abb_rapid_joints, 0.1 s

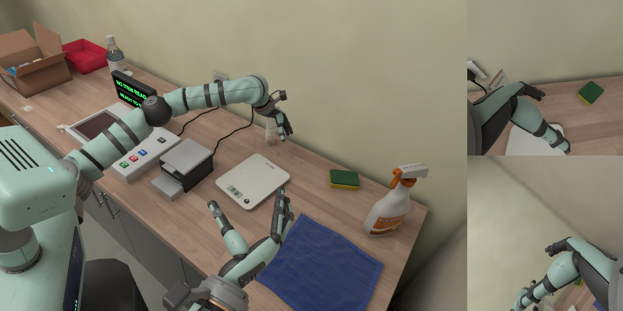R joints 73 71 -11 122 -122 42 -63, 474 -113 440, 8 98 18, 99 -9 8, 81, tips 13 -10 103, 18 89 104, 3 90 105. L joints 107 60 -81 48 119 -79 105, 738 312 171, 25 -61 -75, -57 -72 39, 81, tips 13 10 103, 18 -89 104, 3 -90 105. Torso joints 185. Camera 389 -363 780, 18 70 -69, 97 -25 0
T_ROB_R: MoveAbsJ [73.1,71.4,-11.4,121.7,-122.5,42.5,-62.6], vmax, fine, tool0;
T_ROB_R: g_MoveTo 80.6;
T_ROB_R: Set_thumb [12.6,-10.3,103.3];
T_ROB_R: Set_index [17.8,89.0,104.3];
T_ROB_R: Set_middle [3.4,89.6,105.3];
T_ROB_L: MoveAbsJ [107.3,59.8,-80.8,48.4,119.4,-78.7,104.7], vmax, fine, tool0;
T_ROB_L: g_MoveTo 80.6;
T_ROB_L: Set_thumb [12.7,10.3,103.3];
T_ROB_L: Set_index [17.8,-89.0,104.3];
T_ROB_L: Set_middle [3.4,-89.5,105.2];
Set_torso [185.0];

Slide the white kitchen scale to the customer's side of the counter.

T_ROB_R: MoveAbsJ [72.5,71.3,-11.3,121.9,-122.7,42.2,-62.6], vmax, fine, tool0;
T_ROB_L: MoveAbsJ [106.6,60.8,-90.6,47.8,129.3,-78.7,107.4], vmax, fine, tool0;
T_ROB_L: Set_thumb [12.7,10.2,103.3];
T_ROB_L: Set_middle [3.4,-89.4,105.3];
Set_torso [186.7];
